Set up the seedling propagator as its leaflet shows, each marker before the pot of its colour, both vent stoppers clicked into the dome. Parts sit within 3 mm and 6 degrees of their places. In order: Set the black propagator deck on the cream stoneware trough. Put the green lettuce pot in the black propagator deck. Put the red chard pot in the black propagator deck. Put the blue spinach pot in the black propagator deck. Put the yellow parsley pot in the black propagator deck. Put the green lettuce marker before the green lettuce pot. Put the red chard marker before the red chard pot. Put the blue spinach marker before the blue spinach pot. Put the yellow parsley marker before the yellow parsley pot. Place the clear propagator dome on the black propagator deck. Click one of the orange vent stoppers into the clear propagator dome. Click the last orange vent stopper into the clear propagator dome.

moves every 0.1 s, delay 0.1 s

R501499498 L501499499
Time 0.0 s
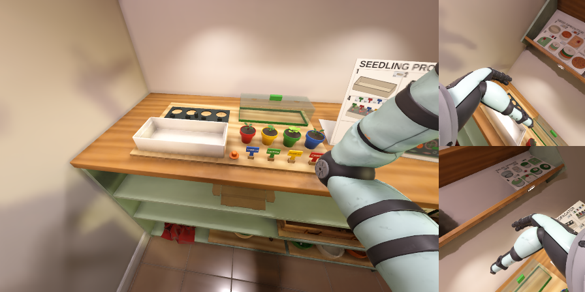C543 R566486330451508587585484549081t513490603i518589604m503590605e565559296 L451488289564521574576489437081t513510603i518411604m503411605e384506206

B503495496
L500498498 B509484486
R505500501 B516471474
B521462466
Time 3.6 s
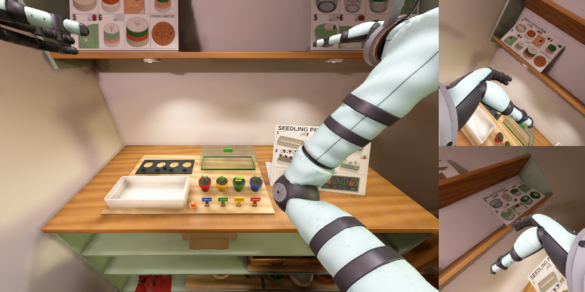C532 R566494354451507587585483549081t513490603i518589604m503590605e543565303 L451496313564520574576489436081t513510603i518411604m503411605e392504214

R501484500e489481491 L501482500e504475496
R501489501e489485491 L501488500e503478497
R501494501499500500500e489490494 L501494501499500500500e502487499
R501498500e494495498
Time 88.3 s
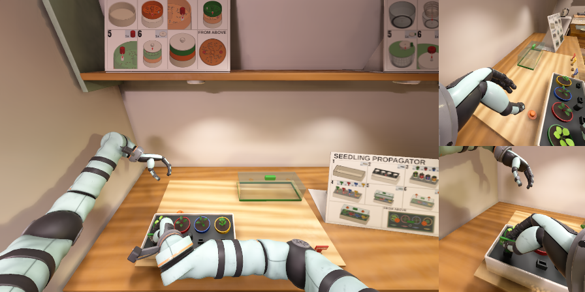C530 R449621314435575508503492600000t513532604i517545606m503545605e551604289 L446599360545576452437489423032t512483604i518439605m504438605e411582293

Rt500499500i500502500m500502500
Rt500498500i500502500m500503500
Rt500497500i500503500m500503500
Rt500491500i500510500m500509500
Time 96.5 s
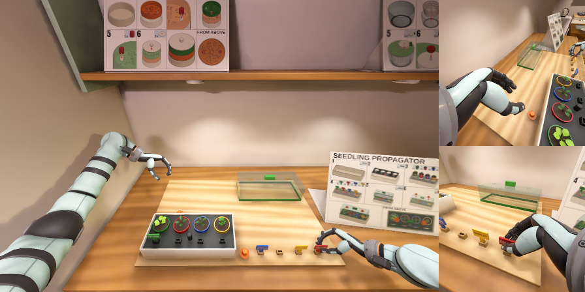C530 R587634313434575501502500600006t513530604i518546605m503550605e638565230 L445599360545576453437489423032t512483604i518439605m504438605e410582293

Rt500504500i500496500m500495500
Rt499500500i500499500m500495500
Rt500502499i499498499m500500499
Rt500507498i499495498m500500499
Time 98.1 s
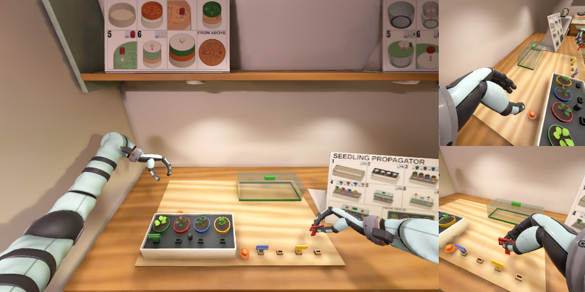C530 R573608317435576501501500600000t513532604i518544605m503546605e636543237 L445599360545576452437489423032t512483604i518439605m504438605e410583293

R460496519
R455498523
R453498523
R451497520
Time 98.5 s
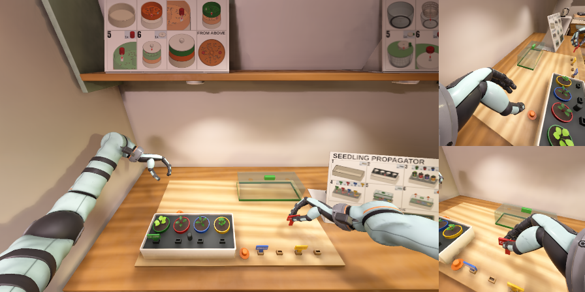C530 R554608327435576501501500600000t513532604i518544605m503546605e634565251 L445599360545576453437489423032t512483604i518439605m504438605e410583293

R449497515
R447498509
R446498504
R447498498
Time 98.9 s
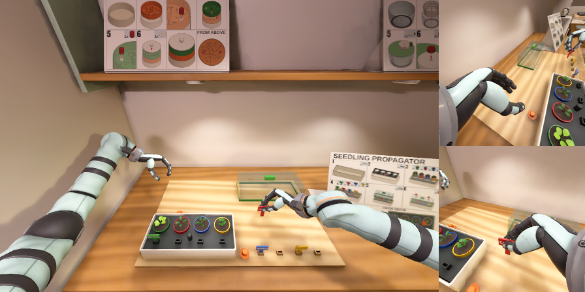C530 R534608331435576501501500600000t513532604i518544605m503546605e622582269 L445599360545576452437489423032t512483604i518439605m504438605e410583293

R448499492
R449499488
R450498484
R450498481
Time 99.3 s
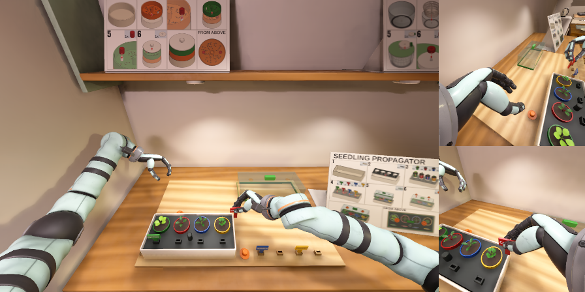C530 R508608327435576501502500600000t513532604i518544606m503546605e605593282 L445599360545576452437489423032t512483604i518439605m504438605e410583293

R450498480
R451498481e453512519
R451499481e452510516
R453503483e452511510
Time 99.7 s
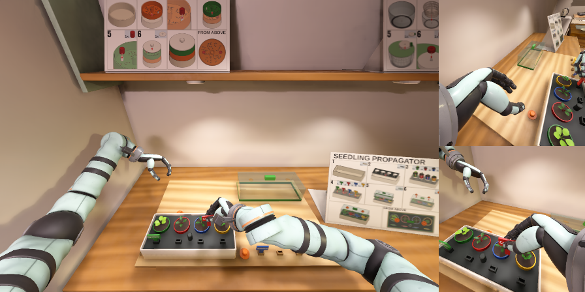C530 R488608320435576501502500600000t513532604i518544606m503546605e584599290 L445599360545576453437489423032t512483604i518439605m504438605e411583293

R455507485e455510505
R464510490
R477512496
R490509498
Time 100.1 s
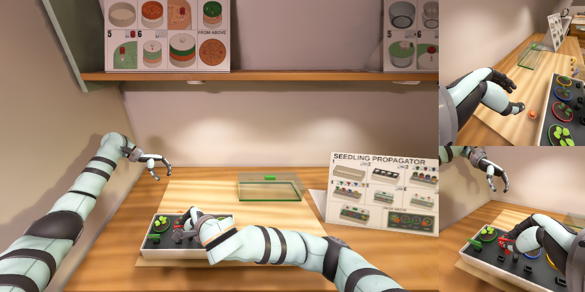C530 R470612314435576501502500600000t513532604i518544606m503546605e568603290 L445599360545576453437489423032t512483604i518439605m504438605e411583293

hold
R501499499
R501498499500499500500
hold
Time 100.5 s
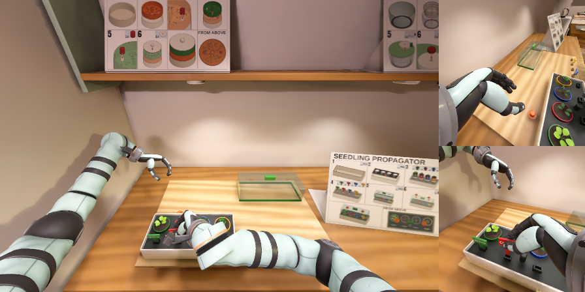C530 R468614314435576501501500600000t513532604i518544606m503546605e567604290 L445599360545576452437489423032t512483604i518439605m504438605e411583293

hold
R501500499501502501500
R502502499502506501500
R502503499502508501500t502510497m501496498
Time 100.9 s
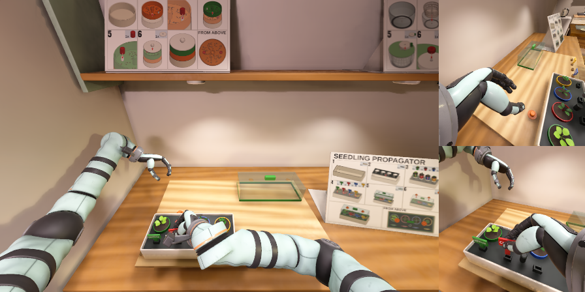C530 R468614314434575503503499600000t513532604i518544606m503546605e567605289 L445599360545576452437489423032t512483604i518439605m504438605e411583293

R501504498502508501500
R501504498501506501500
R501504499
R501505499
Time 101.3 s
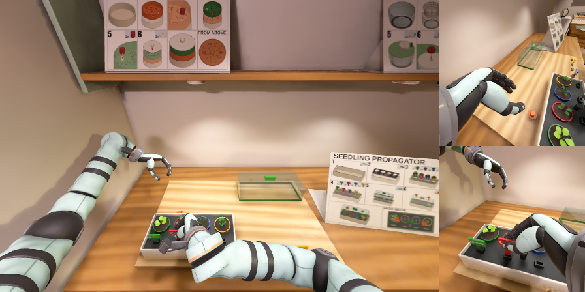C530 R468616314434574511513497599000t513532605i518544605m504546605e565609286 L445599360545576453437489423032t512483604i518439605m504438605e411583293

R502505499e502498502
R502502499
hold
hold
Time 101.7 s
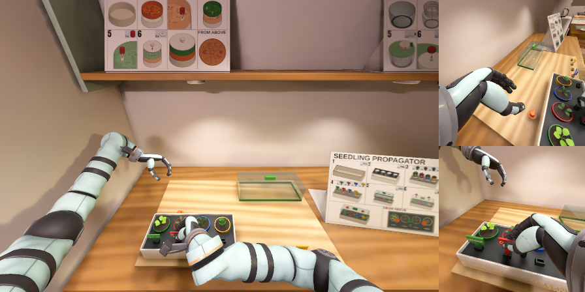C530 R468618314434574511514497599000t513532605i518544606m504546605e565609286 L445599360545576452437489423032t512483604i518439605m504438605e411583293

hold
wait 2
R502499499
hold
hold
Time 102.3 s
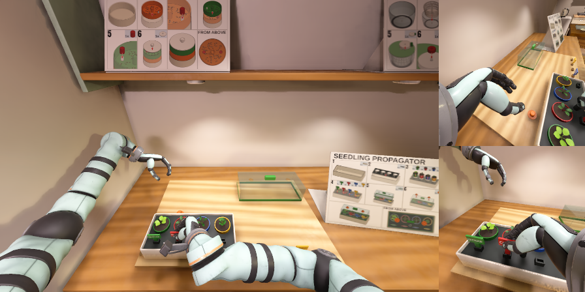C530 R469619314434574511513497599000t513532605i518544606m504546605e566609286 L445599360545576452437489423032t512483604i518439605m504438605e411583293

R501503498
R501507498
R501504499
hold
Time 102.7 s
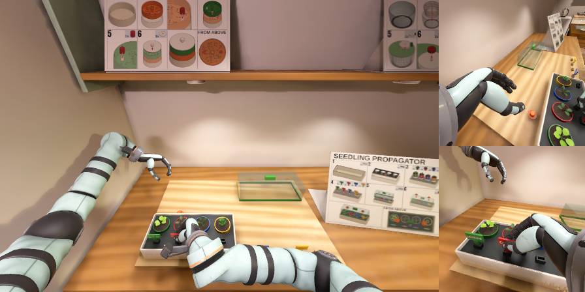C530 R469621314434574511513497599000t513532605i518544605m504546605e566609285 L445599360545576452437489423032t512483604i518439605m504438605e411583293

hold
R501499499t501508498i499494498m500497499
Rt500503499i500498499m500499499
Rt500499500i500501500m500501500
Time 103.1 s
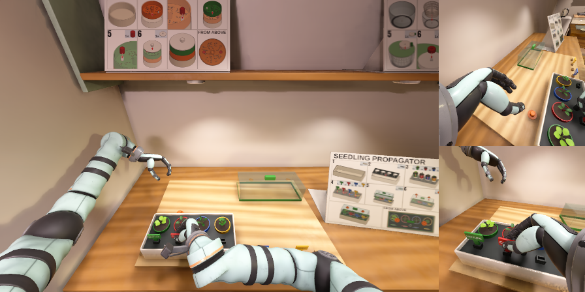C530 R469621314434574511513497599000t513532605i518544606m504546605e566609285 L445599360545576453437489423032t512483604i518439605m504438605e411583293

Rt500499500i500501500m500502500
Rt500498500i500502500m500502500
Rt500498500i500502500m500503500
Rt500494500i500507500m500506500
Rt500492500i500511500m500508500
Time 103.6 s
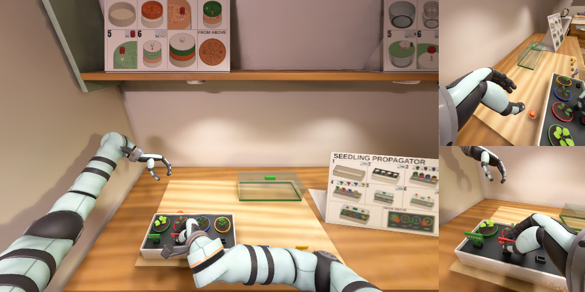C530 R469621314434574511513497599006t513529605i518547606m504549605e566609285 L445599360545576452437489423032t512483604i518439605m504438605e411583293

Rm500507500
hold
Ri500502500
hold
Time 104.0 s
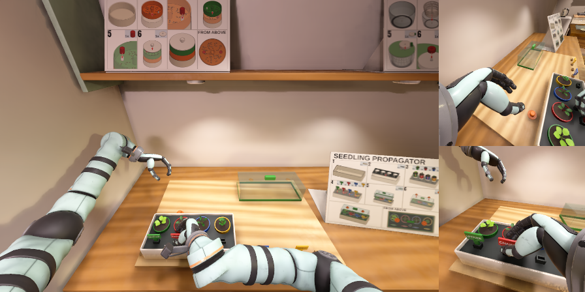C530 R469621314434574511513497599022t513522605i518557606m504556605e566609285 L445599360545576452437489423032t512483604i518439605m504438605e411583293

R502497499
R505490498
R512483498
R525483499e521494503
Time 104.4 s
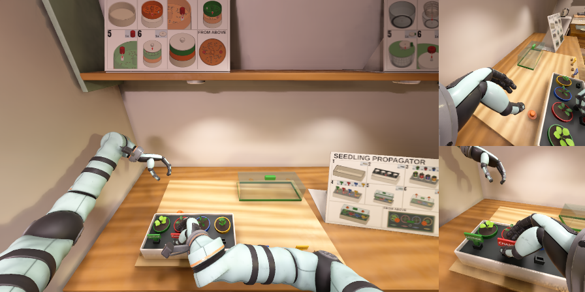C530 R471617314434574511513497599022t513522605i518557606m504557605e568609285 L445599360545576452437489423032t512483604i518439605m504438605e411583293

R538486502500499499500e537491501
R546493504500498499500e547490496
R550499504500497500500e554487491
R551502504e556484487
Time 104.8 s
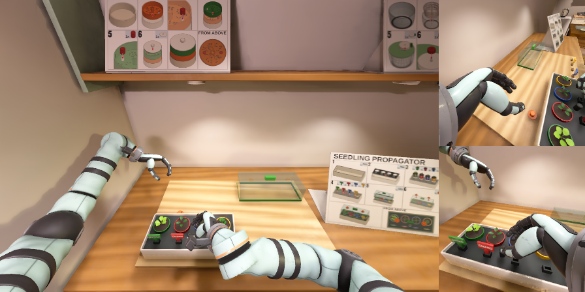C530 R487614316434575510511497599022t513522605i518557606m504557605e588605284 L445599360545576452437489423032t512483604i518439605m504438605e411583293

R550502505499498500500
R550502505499498499500
R550502505499498499500
R550502505499497500500
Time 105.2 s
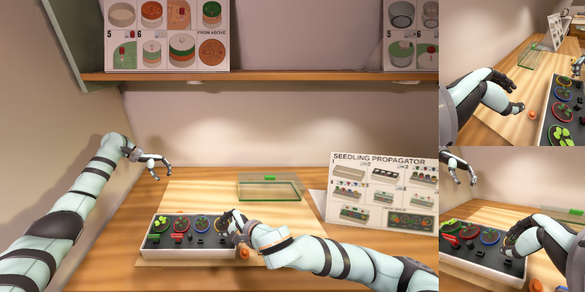C530 R509616318434575507508498600022t513522605i518557606m504557605e611595275 L445599360545576452437489423032t512483604i518439605m504438605e411583293

R550502503e543465471
R548501495500498500500
R546502488499497500500
R543506483
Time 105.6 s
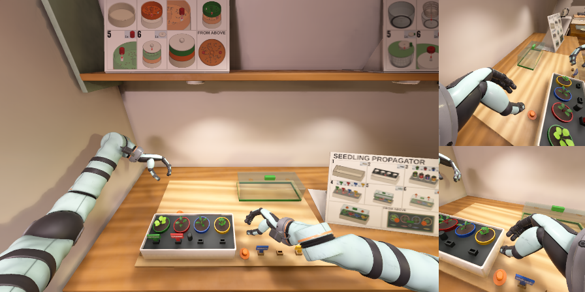C530 R534617317434575503504499600022t513522605i518557606m504557605e628580260 L445599360545576452437489423032t512483604i518439605m504438605e410583293

R537509481500498499500
R527511487
R518510495499499500500
R509506498
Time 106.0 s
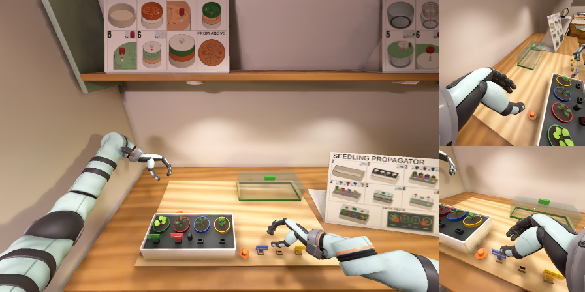C530 R547622313434575501502500600022t513522605i518557606m504557605e635571249 L445599360545576453437489423032t512483604i518439605m504438605e410583294

hold
hold
hold
hold
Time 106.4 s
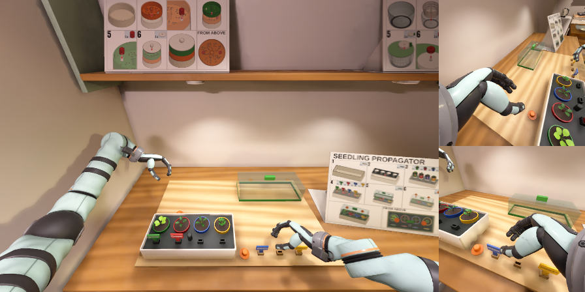C530 R547623312434575501501500600022t513522605i518557606m504557605e635570248 L445599360545576453437489423032t512483604i518439605m504438605e410583293

hold
R499499500
hold
R499499499
hold
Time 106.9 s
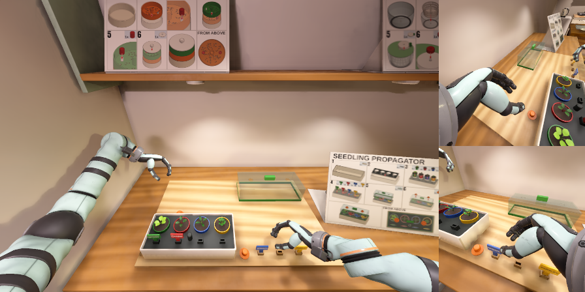C530 R547623312434575501501500600022t513522605i518557606m504557605e635571248 L445599360545576452437489423032t512483604i518439605m504438605e410583293

hold
R494505499
R489513499
R486517499
R483519499
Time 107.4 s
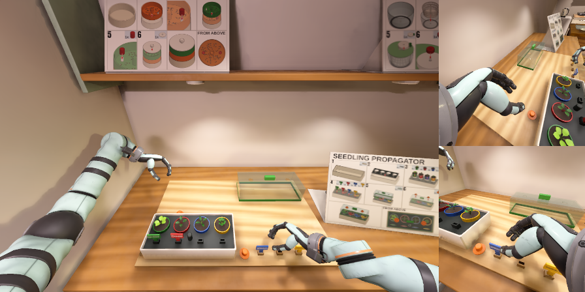C530 R544627312434575501501500600022t513522605i518557606m504557605e632579250 L445599360545576453437489423032t512483604i518439605m504438605e410583294

R485517500
R488512499
R494506499
hold
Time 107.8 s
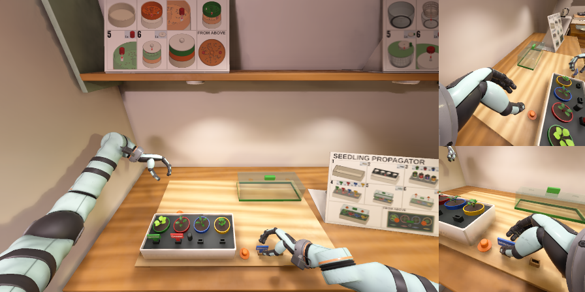C530 R538634312434575501501500600022t513522605i518557606m504557605e629588251 L445599360545576452437489423032t512483604i518439605m504438605e410583293

hold
hold
Rt500507500i500494500m499495500
hold
Ri500493500m500495500
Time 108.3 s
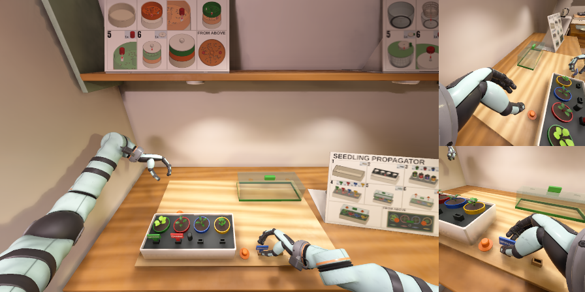C530 R538634313434575501502500600013t513527605i518552606m503553605e629588251 L445599360545576452437489423032t512483604i518439605m504438605e410583293

Rt500506499i500493499m500495500
Rt500505500i500493500m500495500
Rt500505500i500494500m500495500
Rt500504500i500495500m500495500
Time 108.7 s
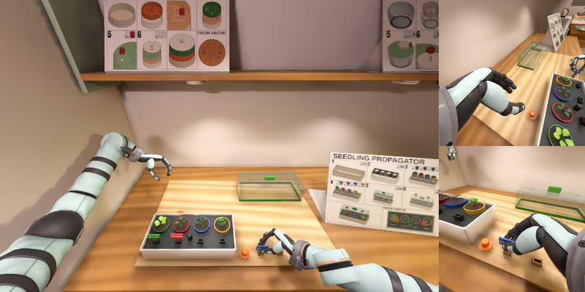C530 R538634313434575501502500600002t513532605i518546606m503547605e629588251 L445599360545576453437489423032t512483604i518439605m504438605e410583293

Rt500500499i500498499m500495500
Rt500504499i499496499m500499500
Rt500509498i499494498m500500499
Rt501514495i499494497m500499498
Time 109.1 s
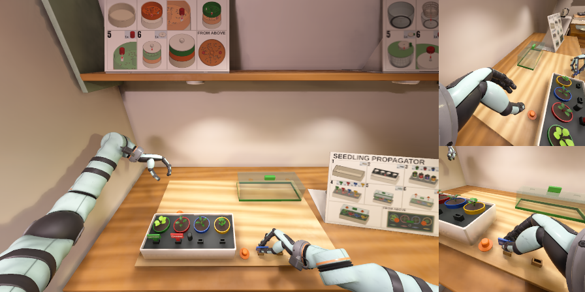C530 R538634313434575501502500600001t513531605i518543606m503546606e629588251 L445599360545576452437489423032t512483604i518439605m504438605e410583293

Rt501514495i499493497m500497498
R499495499
R499487499t501511496i499491496
R499480499e504486507
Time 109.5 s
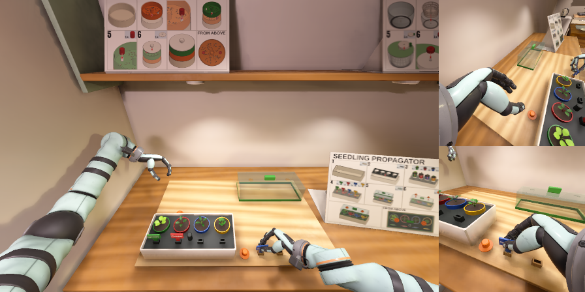C530 R538632312434575501501500600000t512533604i517545606m503547605e629586251 L445599360545576452437489423032t512483604i518439605m504438605e410583293

R496477499
R489473499
R482467500
R472469501
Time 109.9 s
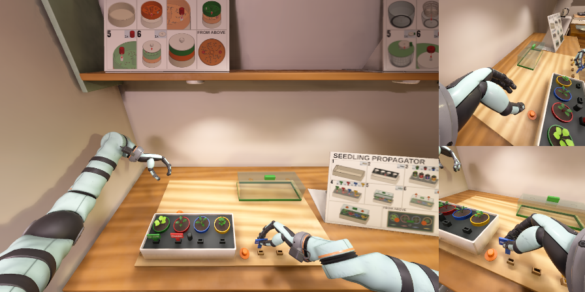C530 R533620313434576501502500600000t512533604i517544606m503546605e629582257 L445599360545576453437489423032t512483604i518439605m504438605e410583293

R461478501
R455486501e467523539
R453491501e461524539
R452493501e456523536
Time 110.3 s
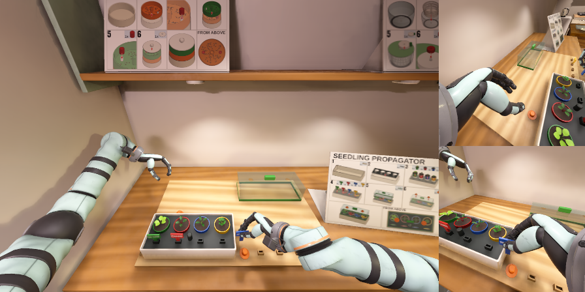C530 R512613313434576501502500600000t512533604i517544606m503546605e615591273 L445599360545576452437489423032t512483604i518439605m504438605e410582293

R452493501
R454495501
R457498501
R464500501
